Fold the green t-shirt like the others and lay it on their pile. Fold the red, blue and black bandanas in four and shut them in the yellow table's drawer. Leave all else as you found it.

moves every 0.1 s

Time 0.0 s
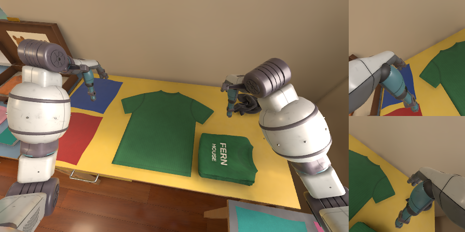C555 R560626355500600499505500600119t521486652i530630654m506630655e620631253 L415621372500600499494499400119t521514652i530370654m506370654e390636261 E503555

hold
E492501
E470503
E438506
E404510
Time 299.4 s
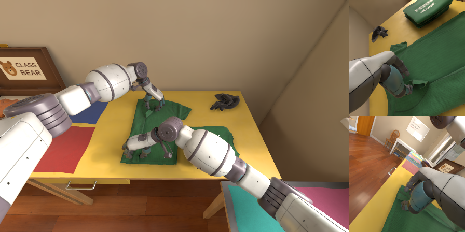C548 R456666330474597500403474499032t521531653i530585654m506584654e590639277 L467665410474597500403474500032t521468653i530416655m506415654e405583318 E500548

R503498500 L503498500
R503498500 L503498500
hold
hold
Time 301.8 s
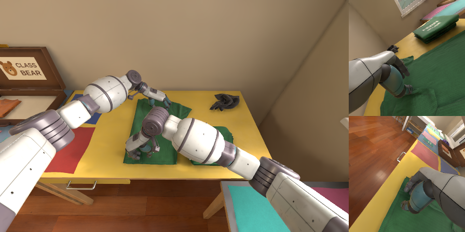C548 R465667330514599500401514500032t521532653i530585654m506584654e585630291 L482667408513599500401513500032t521468653i530416655m506415654e405595312 E500548

R521499500 L527500500500500502500e513500506
R525497500500500503500 L527496501500500503500e514496508
R526494499500500504500 L526494502500500504500e514493509
R527493499500500504500e530494489 L524491502500500504500e514491509
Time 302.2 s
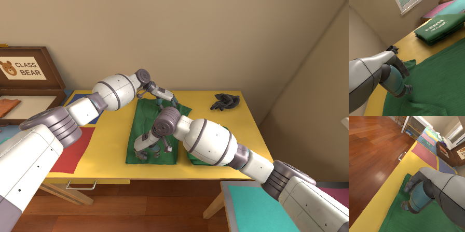C548 R474665330510600500400510500032t521532653i530585654m506584654e594629287 L492666408510600500400510500032t521468653i530416655m506415654e410593315 E500548

R525490500500500504500 L523490502500500504500
R525489500499500504500 L520489503500500504500
R524490499499500504500 L520489503500500504500
R524489499500500504500 L518488503500500504500
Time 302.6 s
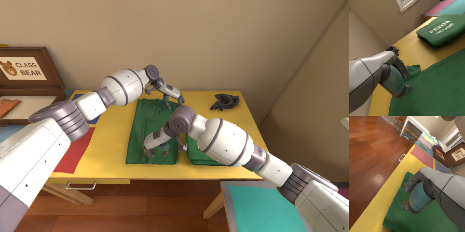C548 R484661330504600500400504500032t521532653i530585654m506584654e605627283 L501662409504600500400504500032t521468653i530416655m506415654e416590319 E500548

R523489499500500503500 L517488503500500503500
R519492499500500502500 L512491503500500502500
R512494500 L508494502500500502500
R505498500499500501500
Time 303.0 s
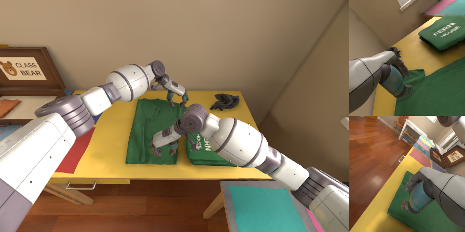C548 R491658329500600501400500500032t521532653i530585654m506584654e613625280 L506658410500600499400500500032t521468653i530416655m506415654e420587322 E500548

R501499500
hold
hold
hold
R504501500 L510501500
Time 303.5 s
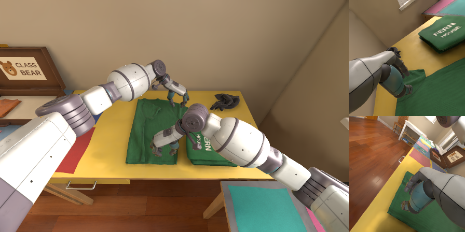C548 R492657329500600500400500500032t521532653i530585654m506584654e613625279 L506658410500600500400500500032t521468653i530416655m506415654e421587322 E500548

R508503500 L519503500
R511506499 L524506500
R511509499 L522509501e518501503
R509513499 L519514500e517502502
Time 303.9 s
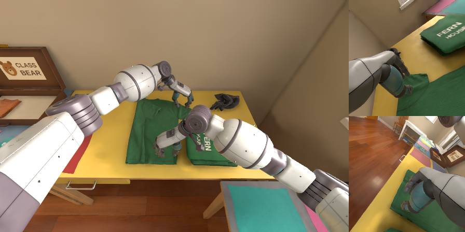C548 R495660329500600500400500500032t521532653i530585654m506584654e616625277 L514660411500600499400500500032t521468653i530416655m506415654e427588323 E500548

R506517499 L515517500
R504520500 L508521500
R502522500 L504522500
R501518500 L501519500
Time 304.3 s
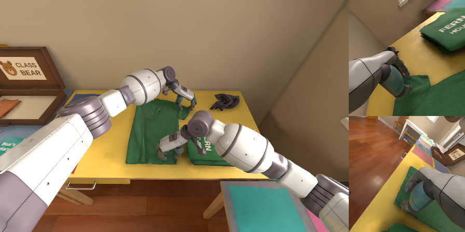C548 R497667329500600500400500500032t521532653i530585654m506584654e617626274 L518668411500600499400500500032t521468653i530416655m506415654e434591323 E500548

R500512500 L500512500
R500505500 L500505500
hold
hold
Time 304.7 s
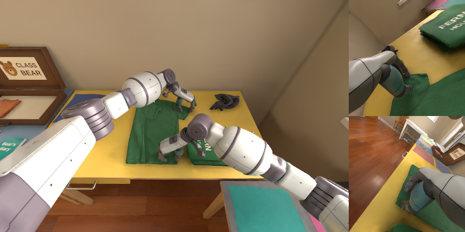C548 R497670329500600500400500500032t521532653i530585654m506584654e617627273 L519670411500600500400500500032t521468653i530416654m506415654e435592323 E500548

hold
R499501501t500502500i500499500m500499500 L499504500t500499500i500501500m500501500
R497501501t500506500i500496500m500495500 L498504500t500496500i500504500m500504500
R496501501 L497504501
